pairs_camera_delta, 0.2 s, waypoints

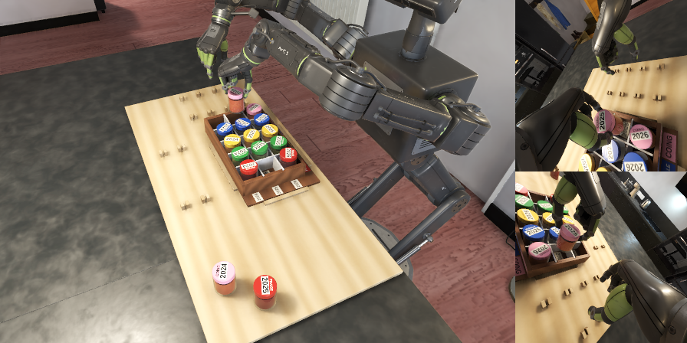R -129 -324 1198, 0 71 70, -51 60 -61, 35, tips 15 12 124, 15 81 125, 6 44 74, -10 40 66, -21 39 60. L -64 -232 1092, 0 71 70, 93 26 -25, 26, tips 15 -19 124, 15 -74 125, 7 -45 63, -10 -42 56, -22 -42 51. Base. Camera 759, 0 -71 -70

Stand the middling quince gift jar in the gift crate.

R: position x=+0 y=+0 z=+0 rotation rx=-0.1 ry=-0.2 rz=-0.1 grip=-1 thumb thumb_x=+0 thumb_y=-1 thumb_z=+0 middle middle_x=+0 middle_y=+0 middle_z=-1 ring ring_x=+0 ring_y=+1 ring_z=-1 little little_x=+0 little_y=+0 little_z=+0 | L: position x=+0 y=+21 z=+21 grip=-14 thumb thumb_x=+1 thumb_y=-17 thumb_z=-3 index index_x=+2 index_y=+17 index_z=-4 ring ring_x=+0 ring_y=+1 ring_z=+0 little little_x=+0 little_y=+0 little_z=+0 | base forward=+0 left=+0 turn_left=+0.0
